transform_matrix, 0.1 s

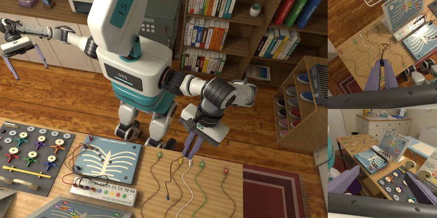R 309 -431 352, 42 79 -44, 88 -47 0, 128. L 378 426 494, 28 -6 -96, -18 -98 1, 11. Base. Camera 639 459 1145, -48 -24 -84, -47 88 2
right matrix: 0.208 0.883 0.420 0.309 0.388 -0.469 0.794 -0.431 0.898 -0.002 -0.440 0.352; gripper: 0.128
left matrix: 0.941 -0.183 0.284 0.378 -0.174 -0.983 -0.058 0.426 0.290 0.005 -0.957 0.494; gripper: 0.011
base: 0.000 0.000 0.000

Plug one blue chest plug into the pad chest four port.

right matrix: 0.208 0.883 0.420 0.309 0.388 -0.469 0.794 -0.431 0.898 -0.002 -0.440 0.353
left matrix: 0.894 -0.227 0.386 0.379 -0.207 -0.974 -0.094 0.400 0.397 0.004 -0.918 0.511; gripper: 0.000
